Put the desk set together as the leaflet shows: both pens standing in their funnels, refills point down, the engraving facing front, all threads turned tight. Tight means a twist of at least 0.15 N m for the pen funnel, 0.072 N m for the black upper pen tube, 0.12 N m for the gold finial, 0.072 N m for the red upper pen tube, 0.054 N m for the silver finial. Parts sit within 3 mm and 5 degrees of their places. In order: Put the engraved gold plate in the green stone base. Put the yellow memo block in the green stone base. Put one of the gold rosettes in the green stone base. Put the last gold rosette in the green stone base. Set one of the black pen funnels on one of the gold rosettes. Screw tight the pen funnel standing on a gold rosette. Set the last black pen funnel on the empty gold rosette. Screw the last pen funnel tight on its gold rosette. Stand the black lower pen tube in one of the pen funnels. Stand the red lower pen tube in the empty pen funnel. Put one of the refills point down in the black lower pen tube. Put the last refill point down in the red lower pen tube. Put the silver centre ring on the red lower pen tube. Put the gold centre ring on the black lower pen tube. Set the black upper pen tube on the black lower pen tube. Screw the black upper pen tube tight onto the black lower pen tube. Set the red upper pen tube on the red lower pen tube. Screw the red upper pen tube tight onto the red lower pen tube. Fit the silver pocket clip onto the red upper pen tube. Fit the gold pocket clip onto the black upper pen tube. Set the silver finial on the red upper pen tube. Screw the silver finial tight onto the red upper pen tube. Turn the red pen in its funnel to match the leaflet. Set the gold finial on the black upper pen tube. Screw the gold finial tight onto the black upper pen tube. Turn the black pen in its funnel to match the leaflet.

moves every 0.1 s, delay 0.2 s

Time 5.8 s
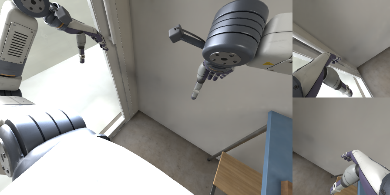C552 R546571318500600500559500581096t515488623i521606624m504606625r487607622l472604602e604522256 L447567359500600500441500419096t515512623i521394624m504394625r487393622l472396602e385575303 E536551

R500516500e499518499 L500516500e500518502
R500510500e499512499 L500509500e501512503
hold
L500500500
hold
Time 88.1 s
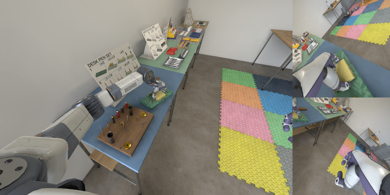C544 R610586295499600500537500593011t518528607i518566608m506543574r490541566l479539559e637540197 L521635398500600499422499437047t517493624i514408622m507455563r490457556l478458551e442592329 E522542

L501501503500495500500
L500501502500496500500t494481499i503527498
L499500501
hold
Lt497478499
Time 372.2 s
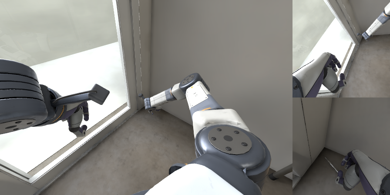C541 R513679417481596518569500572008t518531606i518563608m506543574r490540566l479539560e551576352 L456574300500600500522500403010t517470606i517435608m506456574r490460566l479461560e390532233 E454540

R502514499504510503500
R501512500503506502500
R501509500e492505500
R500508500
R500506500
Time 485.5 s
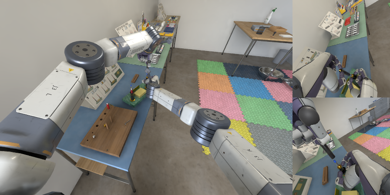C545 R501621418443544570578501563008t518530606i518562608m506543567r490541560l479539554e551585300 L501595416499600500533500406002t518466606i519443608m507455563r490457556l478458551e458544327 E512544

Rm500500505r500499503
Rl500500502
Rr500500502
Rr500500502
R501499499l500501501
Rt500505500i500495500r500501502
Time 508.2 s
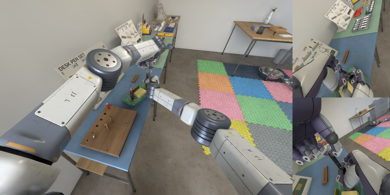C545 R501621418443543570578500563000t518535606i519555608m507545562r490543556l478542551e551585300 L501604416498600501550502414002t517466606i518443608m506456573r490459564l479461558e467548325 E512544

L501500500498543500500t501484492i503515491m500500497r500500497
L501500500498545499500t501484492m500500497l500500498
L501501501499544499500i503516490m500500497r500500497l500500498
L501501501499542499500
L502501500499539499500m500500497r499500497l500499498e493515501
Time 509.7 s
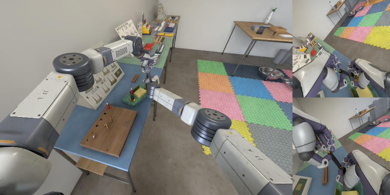C545 R501621418443544570578500563000t518535607i519555608m507545562r490543556l478542551e552585300 L501604417498600500449499414009t518471607i519437608m506456568r491460559l479461554e444550328 E512544

L501500499501458500500t500495500i500506500m500500505r499500505l500500504
L500499500501456500500t499495500i500506500m500500503
L500500499501456500500i500506499
L500500499501457500500t500500499i501506499
L501500499501464500500t500502499i500502499
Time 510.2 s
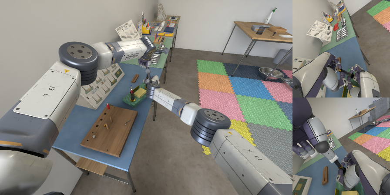C545 R501621418443544570578500563000t518535607i519555608m507545562r490543556l478542551e551585300 L501605416498600500523501403003t517466607i518441609m506456574r490460565l479461559e456545327 E512544

L501500499500480500500t501495496i501507496m500500498r500500499l500500499
L501501499500499501500t502487493i502511493m500500497r500500497l501500497
L500501500499519501500t502485492i503513491m500500497e474486504
L500500500499534500500t501491495i502509495m500500497r500500497
L500501500499541500500t501492496m500500497r500500497l501500498
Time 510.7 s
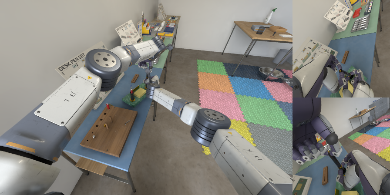C545 R501621418443544570578500563000t518535607i519555608m507545562r490543556l478542551e551585300 L501605416497600501543502410002t518466606i518443608m506456572r490460563l479461557e464547326 E512544

L500501500498544500500t501490495i502510494m500500497l500500498
L501501501498544500500t501489494i502512493m500500497r500500497l500500498
L501501501499542499500t501487493i502513492m500500497r500499497l500500498e477512501
L501501501499540499500t501486492i503514491m500500497l500499498
L501501501499538499500m500500497r500499498l500499498
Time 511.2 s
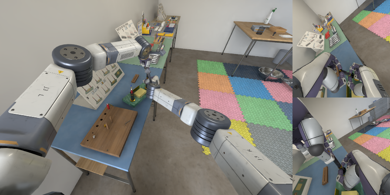C545 R501621418443544570578500563000t518535607i519555608m507545562r490543556l478542551e551585300 L501604417497600500468499405002t518466606i519443608m506456567r490460559l479460554e445547328 E512544

L501501501499534500500t501490495i501511494
L500501500500520500500t501496498i501504498m500500501r500500501l500501500
Lt500501500i500499500l500501501
Lt500504500i500497500
L500501500500497500500t500505501i500496500
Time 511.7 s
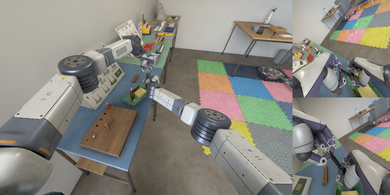C545 R501621418443544570578500563000t518535607i519555608m507545562r490543556l478542551e551585300 L502604417498600501429499430002t518466606i519443608m506456566r490460558l478460553e448554328 E512544

L500500500500484500500
L500499500500471500500t500501500i500496500m500500501l501500501
L499499499501464500500i499497500m500500504r500500502l501500502e494477498
L500499499501462500500m500500506r500502503
L500500499501460499500t500495500i499505500m500500507r500500507l500500506
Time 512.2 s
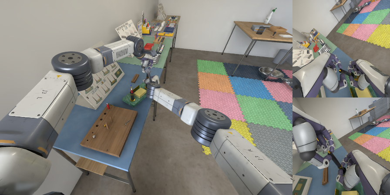C545 R501621418443544570578500563000t518535607i519555608m507545562r490543556l478542551e552585300 L501605417497600500458499409009t518470606i519437608m506456567r490460559l479461554e445549328 E512544

L501501499501457499500i500505500
L500499500501455500500i500505500
L501499500501456500500t500497500i500505500e550504494
L501500499501460500500t500503500i500505500
L501499498500475501500t500502499i500501499
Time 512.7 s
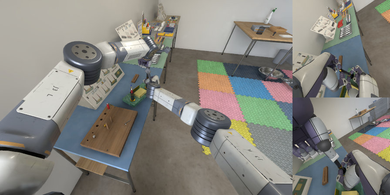C545 R501621418443544570578500563000t518535607i519555608m507545562r490543556l478542551e551585300 L501605416498600501534501406003t517467607i518442608m506456574r490460566l478461560e461545326 E512544

L501501498499492501500t501495496i501504496m500500499r500500498l501500499
L500501500499513500500t502487493i502509493m500500497r500500497l501500497e478497505
L500500501499531500500t502484492i503514491
L500500501499541500500m500500497r500500497
L501500500499544500500t501485493i503516491m500500497r500500497l500500498e455497504
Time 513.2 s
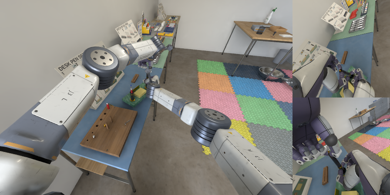C545 R501621418443544570578500563000t518535607i519555608m507545562r490543556l478542551e551585300 L501605416497600500534501406002t518466605i518443607m506456572r490460564l479460558e461547326 E512544

L502500500499544499500m500500497l500500498
L501500501499542499500i503516490m500500497r500500497l501500498
L501501501499540499500m500500497r500500497l501499498
L501501501499538500500
L501501500499536500500m500500497r500499497l500500498
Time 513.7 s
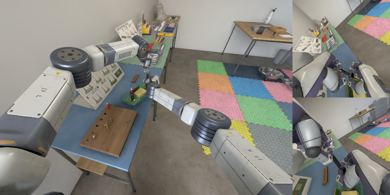C545 R501621418443544570578500563000t518535607i519555608m507545562r490543556l478542551e552585300 L502604417498600500458499409001t518466606i519443608m506456568r490460560l479460555e444550328 E512544

L501501500500525500500m500500497l500500498
L501501500500511500500
hold
Lm500499499r499499499l500499499
hold
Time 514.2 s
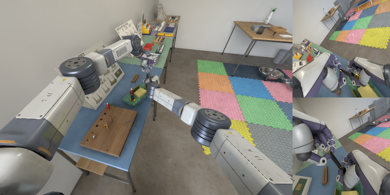C545 R501621418443544570578500563000t518535607i519555608m507545562r490543556l478542551e551585300 L502604417498600500428499431001t518466606i519443608m506456564r490459557l479460552e449555328 E512544

hold
L500501499t501490495i502511493
R501501499 L500501499500499500500t500498499i500503499
L500501499t500502500i500499500
L500501499500497500500t500504501i500496500
L500501500500484500500t500506501i500495500e488490499
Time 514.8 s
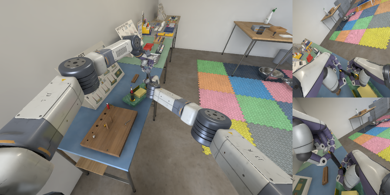C545 R501621418443543570578500563000t518535607i519555608m507545562r490543556l478542551e552585300 L502604417498600500429499430002t518466606i518443609m506455563r490458556l478459551e448555328 E512544

L500500500501471500500
L499499499501464500500t500500499i499496500m500501503r500500502l500501502
L500500499501462500500t500498499m500501506r500500504
L500499500501459500500t500494499i500506499m500501511r500501509l501502508e519481498
L501499500501457500500t500495500i501506499r500501508
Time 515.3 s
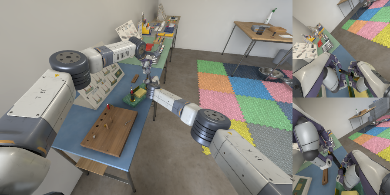C545 R501622418443544570578500563000t518535607i519555608m507545562r490543556l478542551e552585300 L501605416498600500471500404009t518470606i518436608m506456566r490459558l478460553e445549328 E512544

Rt501515492 L500499499501456500500
L500499499501457500500t500502500i501505500
L501500499501460500500t500499498i500504498
L502500499500474500500t501492495i501508495m500500497r500500497l500500498
L502500498500492500500t502484492i502511492
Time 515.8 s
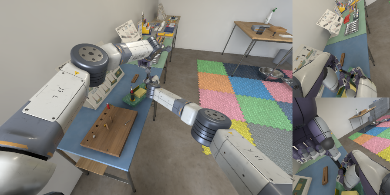C545 R501621418443544570578500563000t518535606i519555608m507545562r490543556l478542551e552585300 L501605416498600501547502412004t517469606i519444608m506457574r490460566l479461560e465548326 E512544

L500500500499514500500i503512492m500500497l501500497
L500500501499532501500t503484492i503515491m500500497r500500497l501499497e458484506
L501500501499542500500m500500497
L501501500498545500500m500500497r500500497l500500498
L501501500498544500500m500500497r500500497l500500498
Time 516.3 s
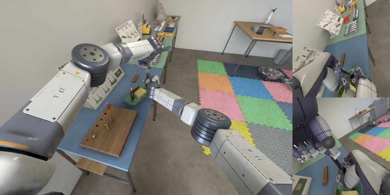C545 R501621418443544570578500563000t518535606i519555608m507545562r490543556l478542551e552585300 L501604416497600501518501402001t517466606i518443608m507456570r490459562l479460556e455545327 E512544

L501501501499543500500
L502501501499540499500m500500497r500499497l500499498e487516501
L501501501499538499500
L502501500499535500500t502487493i503514491m500500498l500500498
L501501500500523500500t500494498i501506497m500500501r500501500l501500500
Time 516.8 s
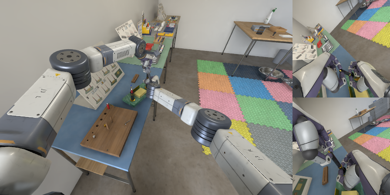C545 R501621418443544570578500563000t518535606i519555608m507545562r490543556l478542551e552585300 L502605417497600500444499417001t518466606i518443608m507456565r490459558l479460553e445552328 E512544

L501501500t500501500i500499500r500501501l500501501
Lt500503500i500497500
L500501500500498500500t500505501i500495500r500500501l500500501
L500501500500487500500t500505501
L500500500500473500500t499503500i499496500m500500501
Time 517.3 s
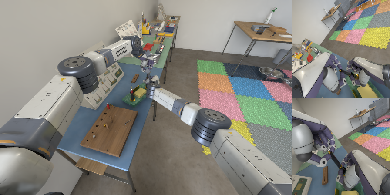C545 R501621418443544570578500563000t518535606i519555608m507545562r490543556l478542551e552585300 L502605417498600501429499429005t518469606i518440608m507456566r490460559l478460553e448555328 E512544

L499499499501465500500t499499500m500500504r500500503l500500502e493478500
L500499499501462500500m500500506r500500504
L500500500501460500500t500495500i501506500m500500507r500500507l500501506
L501500500501458500500t500495500i501506500r500500505
L500500499501455500500
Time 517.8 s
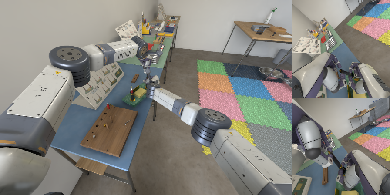C545 R501621418443544570578500563000t517535606i519555608m507545562r490543556l478542551e552585300 L501605416498600500483500401008t517469607i518437608m507457572r490460563l478460556e447546328 E512544

L500499499501456500500t500502500i500506500e547502496
L501500499501459500500t501502499i500502499
L502500499501472500500t501495496i501507496m500500498r500500498l501500499
Lt502486493i502510492m500500497r500500497l501500497
L500500500499510501500t502484492i503514490
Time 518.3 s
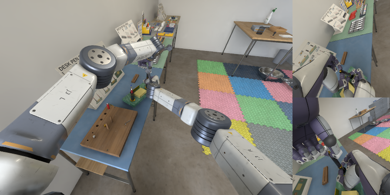C545 R501621418443543570578500563000t517535606i519555608m507545562r490543556l478542551e551585300 L501605416498600501552502415004t517469606i519444608m507457574r490460566l478461560e468548325 E512544

L499500500499529501500m500500497r500500497
L499500500499540500500t502485492i504516490m500500497r500500497l501499497e450486508
L500500500498544500500t501485492m500500497
L501500501498544500500m500500497r500500497
L501501501499543499500m500500497r500500497l500500498
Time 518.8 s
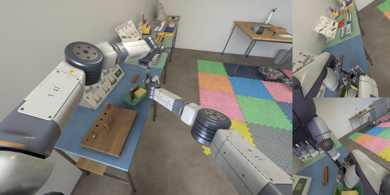C545 R501621418443544570578500563000t517535606i519555608m507545562r490543556l478542551e552585300 L501605416497600500504501400002t519466606i518443608m507456569r490460561l479460555e452545327 E512544

L501501501499541499500
L501501501499538499500m500500497r500499497l500500498
L501501501499536500500
L501501500500526500500t500493497i502508496m500500499r500500499
Lt500501500i500499500m500500502r500501501l500500501
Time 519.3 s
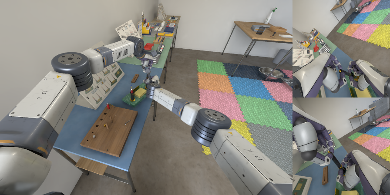C545 R501621418443544570578500563000t517535606i519555608m507545562r490543556l478542551e552585300 L502605417497600500436498423002t519466606i518444609m507456565r491459557l479460552e446554328 E512544

Lt500503500i500498500m500500502
Lt500505500i499495500
L500500501500490500500t500506501i499493499m500500503r500500502l500500502e493493499
L500500500500475500500t499503500m500500505l500500503
L499499499501466500500t499499500m500500506r499499504l500500503
